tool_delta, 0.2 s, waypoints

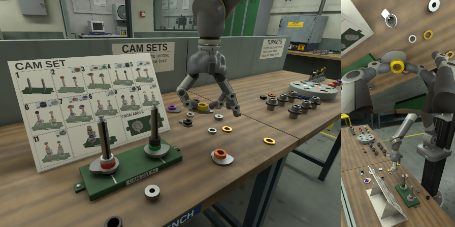R 109 236 551, 1 100 0, 100 -1 3, 35, tips 0 -30 157, 30 95 176, 0 29 161, -30 100 175. Camera 362, 1 43 90, 100 -3 0

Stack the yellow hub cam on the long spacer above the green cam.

R487478462500500467485t500512496i500499500m500476488r500500500
